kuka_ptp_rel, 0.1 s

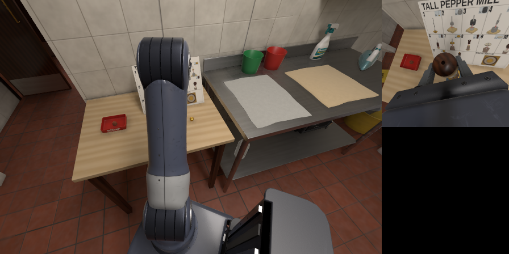R joints 71 37 75 47 40 109, 356 -550 272, 62 -36 -70, -50 -87 0, 53. Torso joints 522. Camera -32 79 745, 23 -62 -75, -93 -35 0

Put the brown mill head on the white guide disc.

PTP_REL {A1 0.00, A2 0.91, A3 0.65, A4 1.49, A5 -1.02, A6 -1.90}
GRIP(43.1)
